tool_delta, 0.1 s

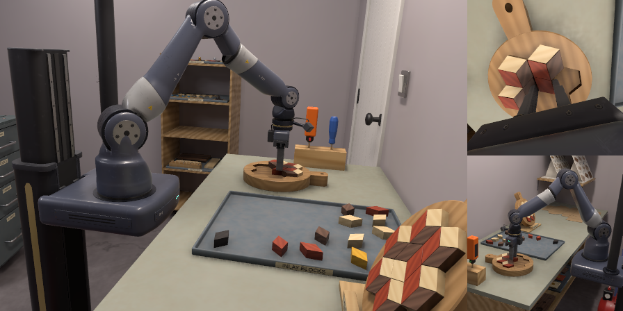R 165 343 1145, 0 100 0, -17 0 -99, 33. Base. Camera 404, 1 27 96, 100 -4 0

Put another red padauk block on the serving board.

R500500500500500500510 B500500500
